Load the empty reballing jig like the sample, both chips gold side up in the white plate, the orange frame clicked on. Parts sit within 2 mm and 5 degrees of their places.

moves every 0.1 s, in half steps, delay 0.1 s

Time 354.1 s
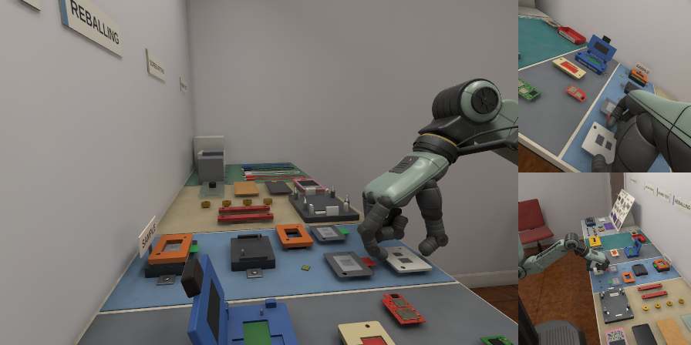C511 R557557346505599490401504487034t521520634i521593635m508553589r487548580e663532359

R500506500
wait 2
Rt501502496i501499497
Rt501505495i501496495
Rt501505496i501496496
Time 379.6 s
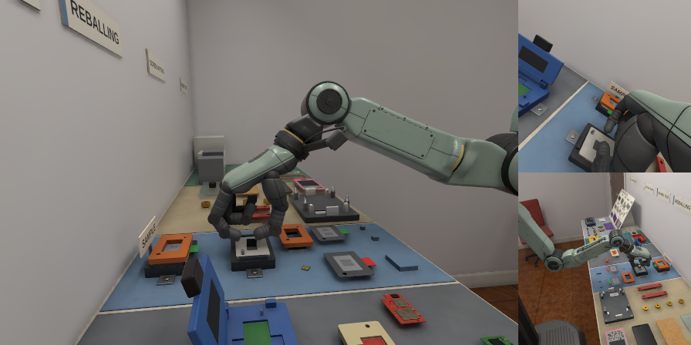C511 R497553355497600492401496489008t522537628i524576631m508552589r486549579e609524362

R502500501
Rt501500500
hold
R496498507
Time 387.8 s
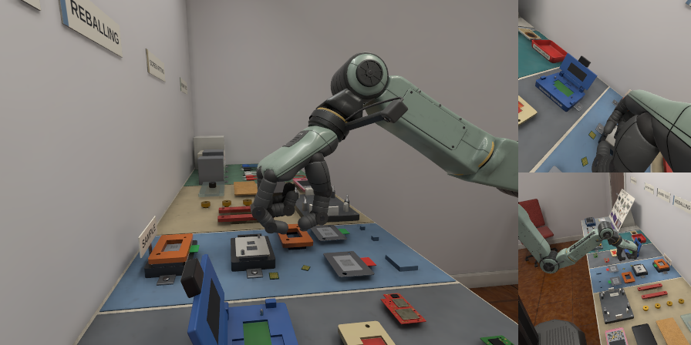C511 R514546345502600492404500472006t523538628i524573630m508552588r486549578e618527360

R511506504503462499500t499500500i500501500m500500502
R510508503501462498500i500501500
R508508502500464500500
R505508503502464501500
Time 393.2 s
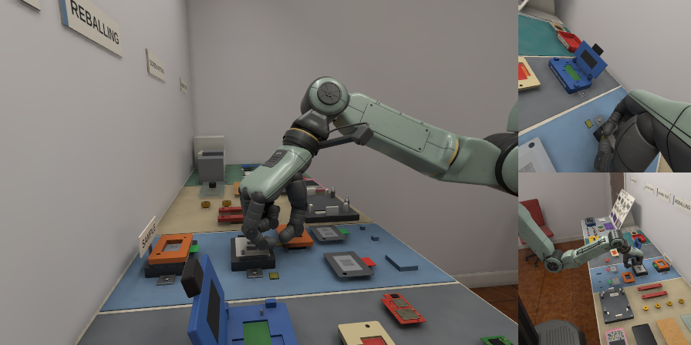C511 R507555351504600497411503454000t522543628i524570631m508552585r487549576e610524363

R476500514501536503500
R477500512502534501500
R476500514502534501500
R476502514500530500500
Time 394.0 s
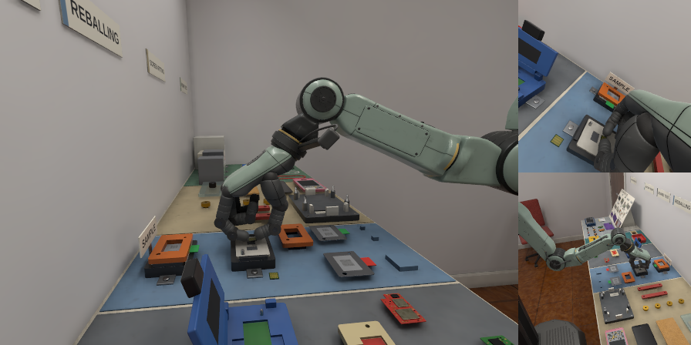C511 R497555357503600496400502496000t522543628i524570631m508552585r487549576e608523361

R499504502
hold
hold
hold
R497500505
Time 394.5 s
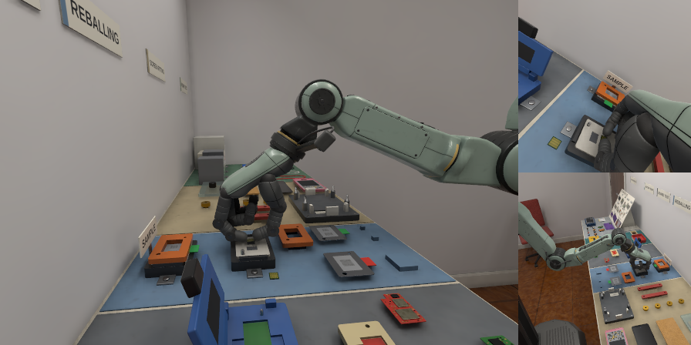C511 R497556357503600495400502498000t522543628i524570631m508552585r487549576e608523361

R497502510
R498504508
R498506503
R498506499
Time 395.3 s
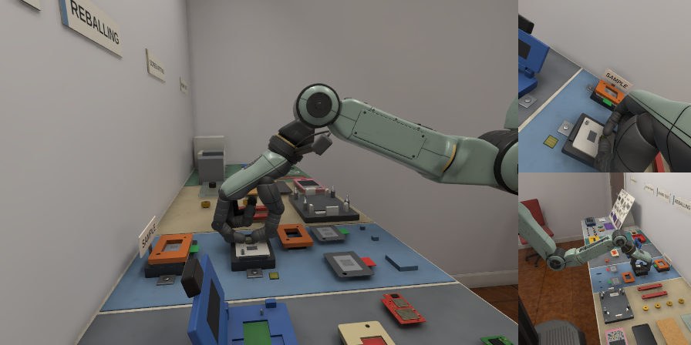C511 R496557359502600495400502498000t522543629i524570631m508552585r487549576e607523362

Rt500498500i500502500
hold
Rt500497500i499504501
Rt500498500
Rt500499500i499504501
hold
R501502498500498500500
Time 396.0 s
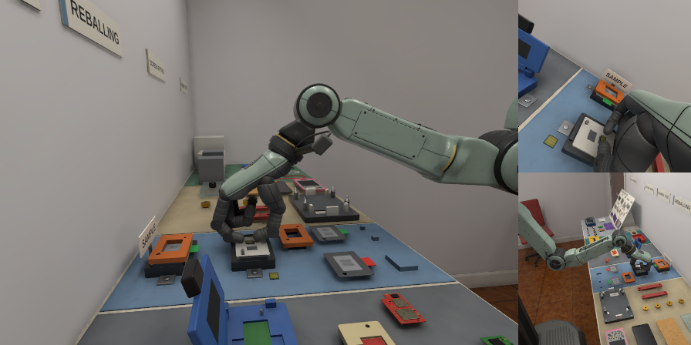C511 R496557359502600495400502498004t522539629i524573631m508552585r487549576e607523362

R504500500496490502500
R509500500491482504500
R509500500i500501500
R504500500497496501500
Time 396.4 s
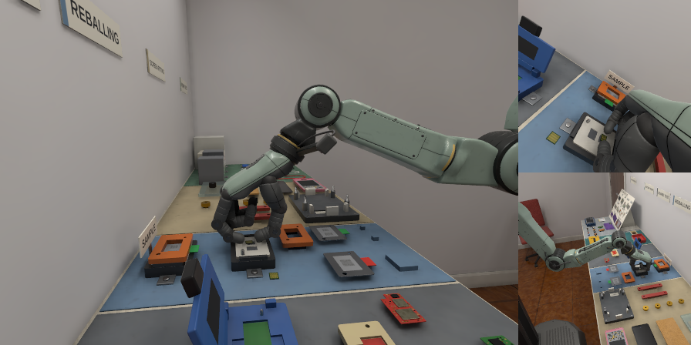C511 R497557358501600493400500491005t522539629i524575631m508552585r487549576e608523363

R503502499m500500501r500500501
R503502499i500499500m500500503r500500502
R503500499r500500503
R503500499i500498500
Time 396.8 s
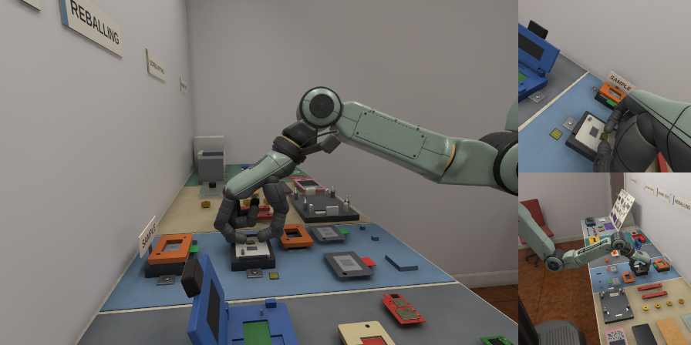C511 R498557358501600491401500489006t522539629i524575631m508552586r487549577e609524363

R498498499
R496494500
R498492503502498497500m500500501
R506492510503498490500
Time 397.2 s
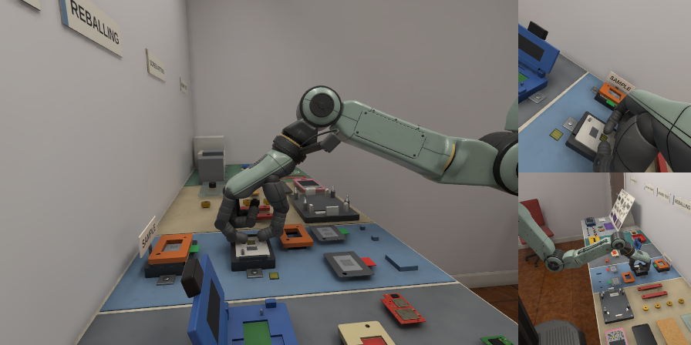C511 R498557358501600491401500489005t522539629i524574631m508552588r486549579e609524363

R510494519504498489500m500500501r500500501
R512500523503498490500m500500501
R509506517501498494500
R504508505
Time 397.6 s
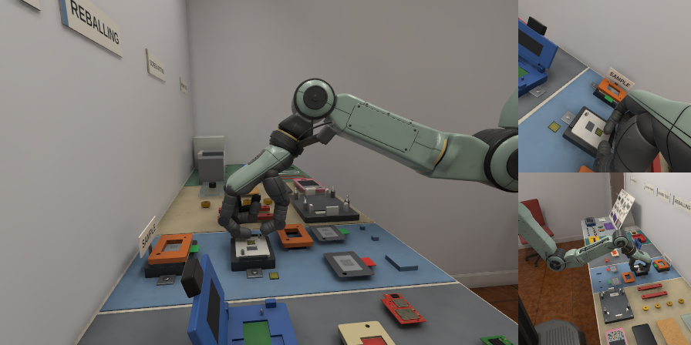C511 R500556362508600494401507488004t522539629i524574631m508552589r486549580e606522364

R500504496
R500502491
R500500491
R500500491
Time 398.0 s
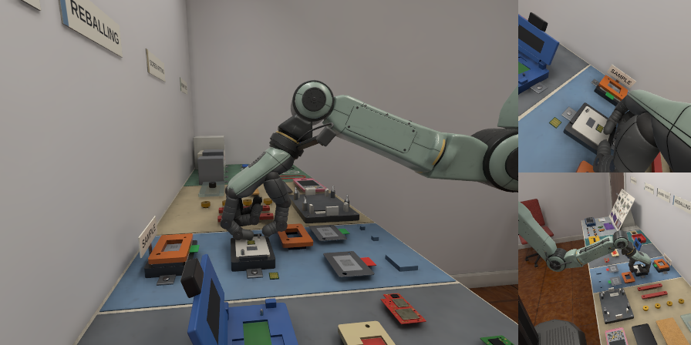C511 R500557362509599494401508487004t522539629i524573631m508552589r486549580e606522364

R501494494
R499486497
R487480502497500510500
R478478506495500518500
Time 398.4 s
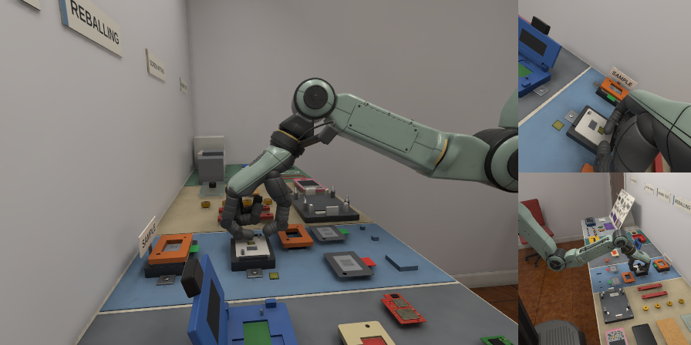C511 R500556360509599494401508487004t522539629i524573631m508552589r486549580e606522364

R485486506
hold
R498500499499500502500
hold
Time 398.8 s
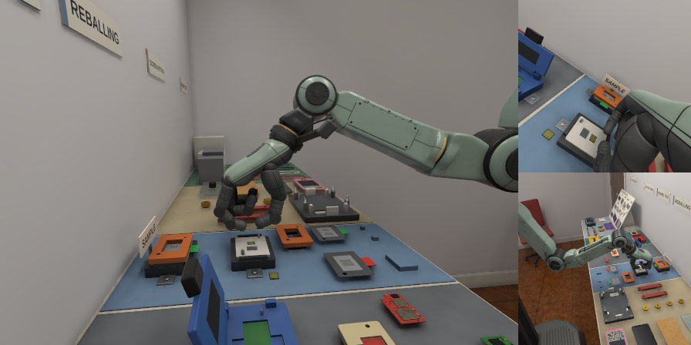C511 R497552361502600492401500487004t522539629i524573631m508552589r486549580e606522365

hold
R502498497501498498500t501498500i500502500
R504500493502492497500
R505500487505484496500
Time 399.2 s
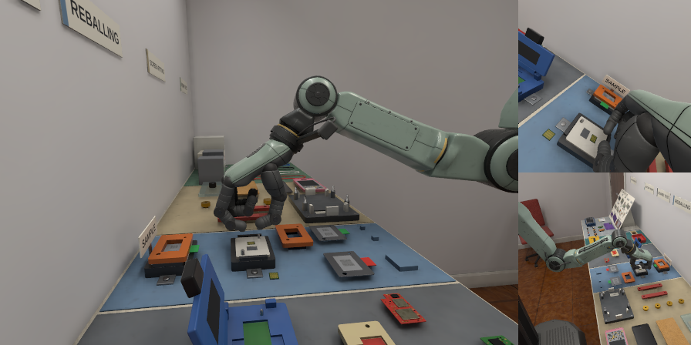C511 R497553361501600492401500487005t522539629i524574631m508552589r486549580e607522364

R510500483506478494500t500499500
R511500481507474492500
R512500479508468491500
R511500481508466491500
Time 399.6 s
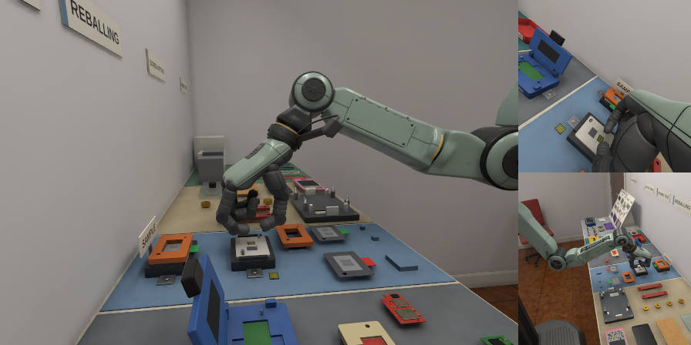C511 R499553358507600497404505472008t522537629i524575631m508552589r486549580e604521364

R511500481508466491500
R509500480508464491500
R509498480508464491500
R511500481509466489500
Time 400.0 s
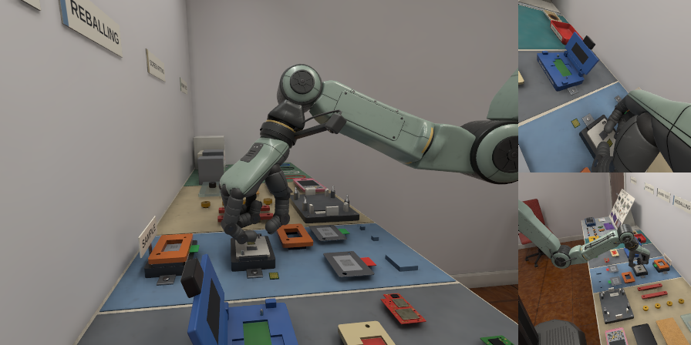C511 R502553354513599506416514448008t522537629i524575631m508552589r486549580e599518364

R511502481509466489500
R510502483508466491500
R511502481508466491500
R512502479508466491500
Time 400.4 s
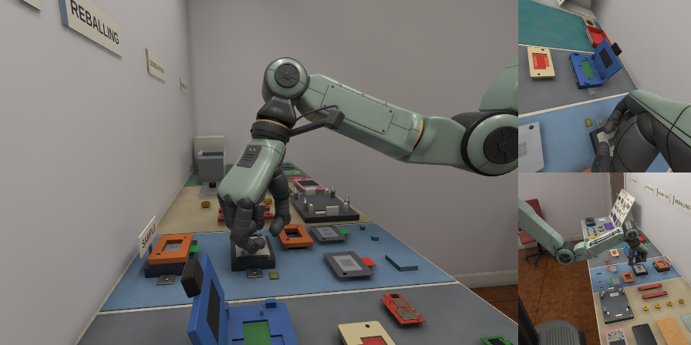C511 R504553350517597515431523431008t522537629i524575631m508552589r486549580e593514362

R512504479508466491500
R511508481508470491500
R509510484507476492500
R506512490505482496500
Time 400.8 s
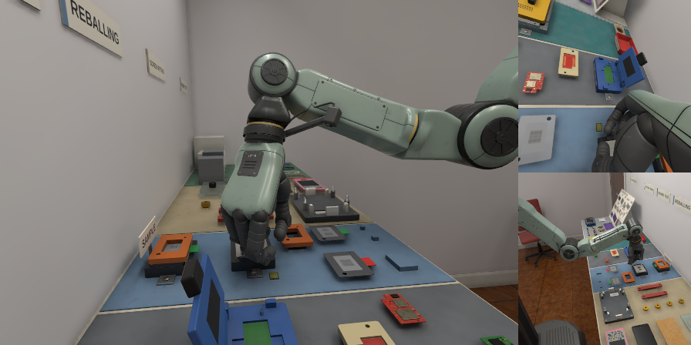C511 R507554346519594527456533417008t522537629i524575631m508552589r486549580e588511359

R503512495502488497500
R503510499
R500508500
hold
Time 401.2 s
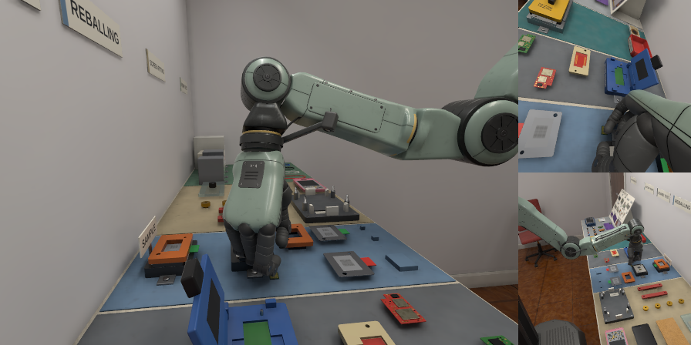C511 R508556345519593531465536413008t522537629i524575631m508552589r486549580e587510357

hold
hold
R502506501487498507500
R503510502475498511500
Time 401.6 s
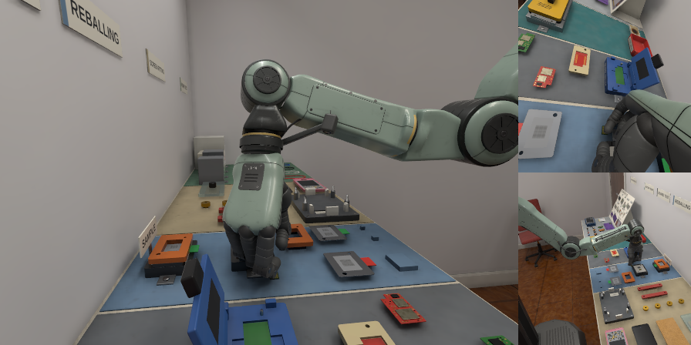C511 R508557345519593531465536413008t522537629i524575631m508552589r486549580e587510357

R504510505476500510500
R502508504484500507500
R500508500491500504500
R500510500
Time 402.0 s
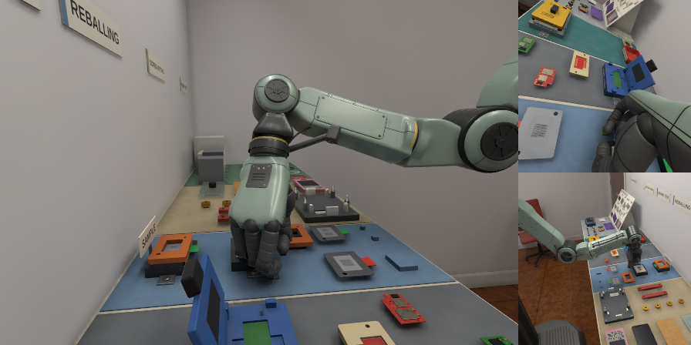C511 R508559345513598517464520409008t522537629i524575631m508552589r486549580e592514361

R500510500
R502508501
R505504498
R509502496
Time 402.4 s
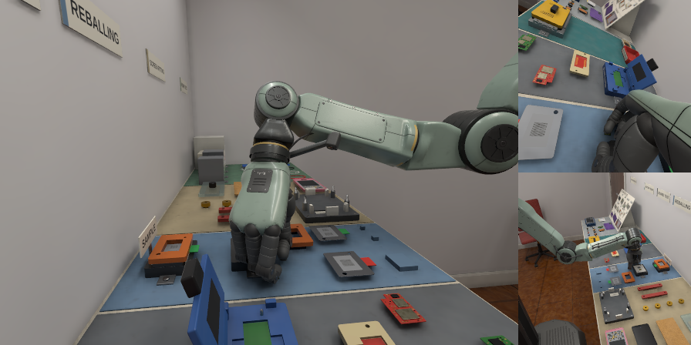C511 R508561345512598514463518409008t522537629i524575631m508552589r486549580e592514362

R511502497
R511500497
R511500497
R513500498
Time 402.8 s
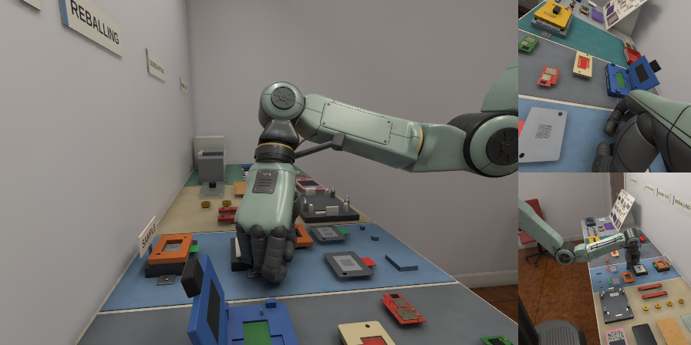C511 R510561344511598514463518409008t522537629i524575631m508552589r486549580e594515362

R512500500
R510500499
R511500497
R511500497
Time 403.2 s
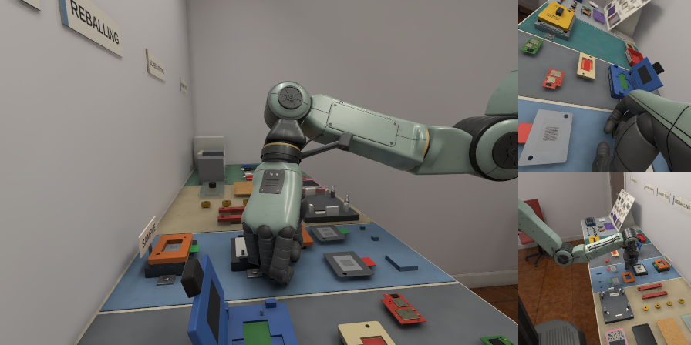C511 R513561344511598514463518409008t522537629i524575631m508552589r486549580e597517361

R505498498
R503494499
R500490500
R500488500499498502500
